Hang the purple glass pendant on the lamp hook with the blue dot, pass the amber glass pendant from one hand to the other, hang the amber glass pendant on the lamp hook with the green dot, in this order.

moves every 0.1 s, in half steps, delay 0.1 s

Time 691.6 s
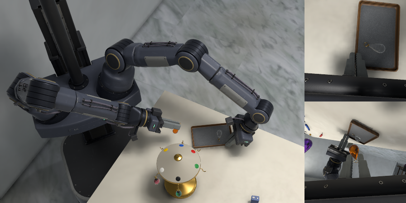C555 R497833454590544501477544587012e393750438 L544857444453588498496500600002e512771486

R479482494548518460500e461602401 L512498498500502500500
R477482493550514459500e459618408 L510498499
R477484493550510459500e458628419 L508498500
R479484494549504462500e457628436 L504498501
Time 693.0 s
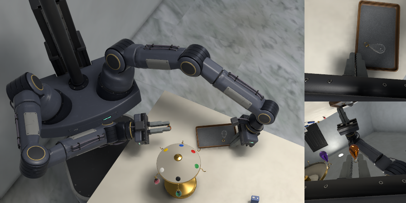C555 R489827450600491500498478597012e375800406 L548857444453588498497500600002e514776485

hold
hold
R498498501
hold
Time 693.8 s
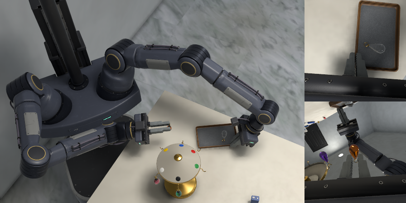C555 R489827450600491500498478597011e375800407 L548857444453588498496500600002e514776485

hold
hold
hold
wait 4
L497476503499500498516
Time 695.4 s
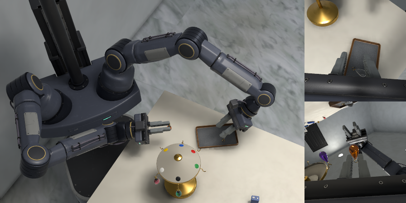C555 R489827451600491500498478597011e375800407 L533838449431570485479500598036e513763496

L391476534500478559500
L393482525502482554500
L398490515504486545500
L415498504502492533500
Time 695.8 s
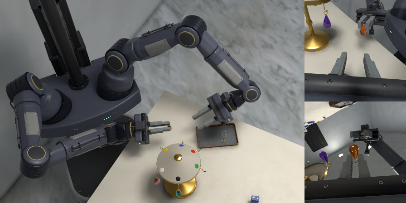C555 R489827451600491500498478597011e375800407 L511833456412537471465488593036e513759504

L440502496500496519500
L467504496500500508500
hold
hold
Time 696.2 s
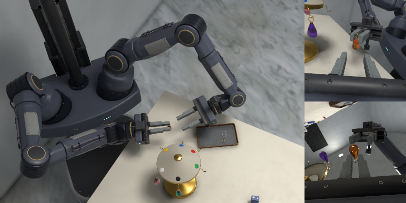C555 R489827450600491500498478597011e375800407 L498833455408523468464481591036e513758505

hold
hold
L482500495
L467502489
L460502487
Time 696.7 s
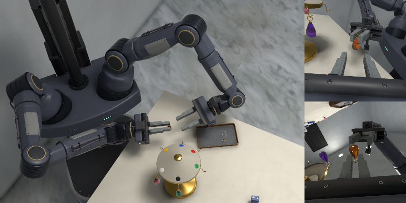C555 R489827451600491500498478597011e375800407 L496833455408523469464481591036e513758504

L461502489
L470502491
L477500493
L484498495
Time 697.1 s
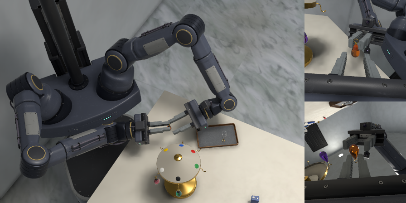C555 R489827450600491500498478597011e375800407 L489834452408523469464481591036e511757503

L489498497
L494498500500498500500
hold
L499500503
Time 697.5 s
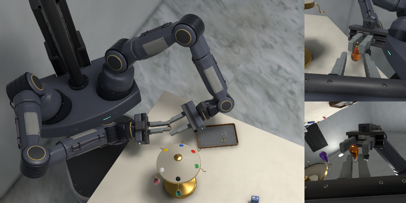C555 R489827450600491500498478597011e375800407 L487834451408522468464481591036e511756503

hold
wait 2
L498498501500500500479
hold
hold
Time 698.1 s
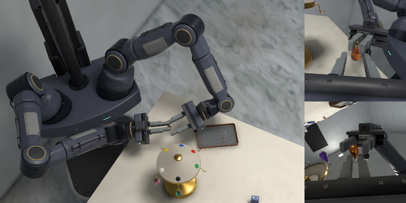C555 R489827450600491500498478597011e375800407 L487834451408522468463481591036e511756503

hold
R499498503499500498500
hold
L496498501500500500495
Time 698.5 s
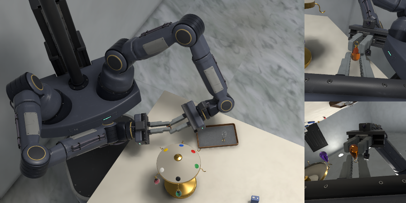C555 R489827450600490500498478597011e375800407 L487834451408522468463481591019e511756503

hold
hold
R498498501500500500519
hold
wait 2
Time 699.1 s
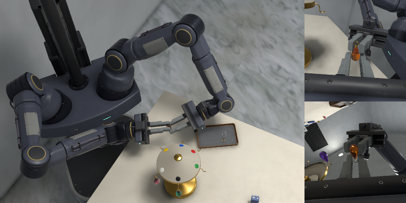C555 R489827450600490500498478598014e375800407 L487834451408522468463481591019e511756503

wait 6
R496498501
hold
hold
hold
R481498500 L498498501499500498492
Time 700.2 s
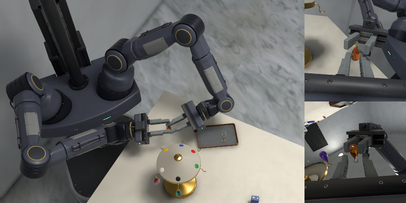C555 R489827450600490500498478597030e375800407 L487834451408522468463481591019e511756503

R463496501 L500498500
R448494502 L516492497500500492500
R442492501e458490492 L537486491497498484500
R444490501e458486494 L566478471495494470500
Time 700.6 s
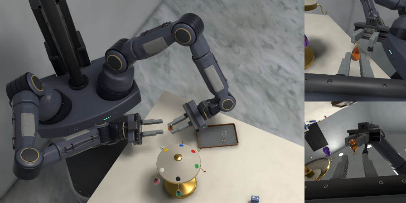C555 R481827450600490500498478598030e369800405 L490833451409526468463483591019e510755503

R450488501e461486496 L593470450493492458500
R465490503 L603466434491492450500
R480490504 L601468427490492449500
R491492505 L595474416489494451500
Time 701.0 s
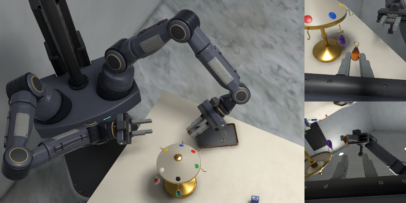C555 R472825450600490500498478597030e361796404 L509828439423551461455501589018e507751503

R499490503 L588480405489496451500
R504492505 L570486394491498457500
R506492506 L552488385492500463500
R508492506 L529494386493502471500
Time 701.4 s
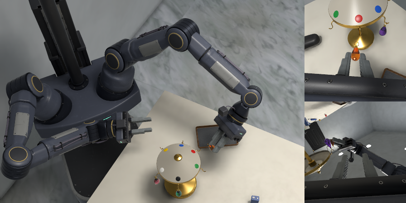C555 R472823451600490500498478598030e361795404 L527824418444570456458521588018e506753495

R508492504 L506500398493504479500
R505494503 L486506421496504487500
R503496501 L475512447498504492500
L480508477
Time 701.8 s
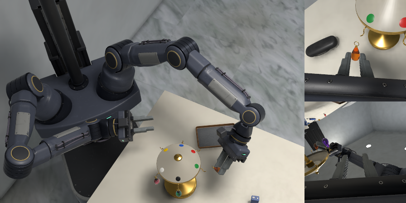C555 R474822452600490500498478597030e363795404 L528824399452576455464529588018e504761482

hold
L496498501
hold
L496498501
L489502506
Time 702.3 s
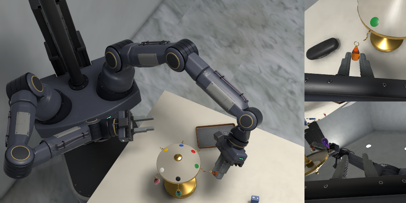C555 R474822452600490500498478598030e363795404 L527825397453576455464530588018e504762480

L482506508500502500500
L481508506
L485508505
L489508504501500504500
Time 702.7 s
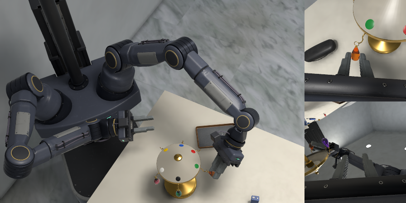C555 R474822452600490500498478598030e363795404 L524827398452576456465530589018e503760481

L489510506502500508500
L487512506505500517500
L483510507510500526500
L485508507511500530500
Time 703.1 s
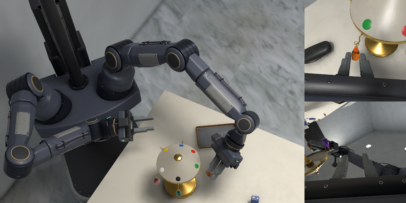C555 R474822452600490500498478597030e363795404 L522830399445572458463524590018e504763480

L487504504509500529500
L491502505505500517500
L495498504502500506500
hold
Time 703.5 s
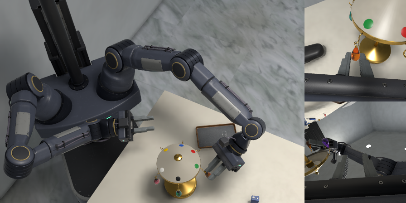C555 R474822452600490500498478597030e363795404 L520831399434565462460512591018e507772477

hold
L498498501500500500518
hold
L496498501
hold
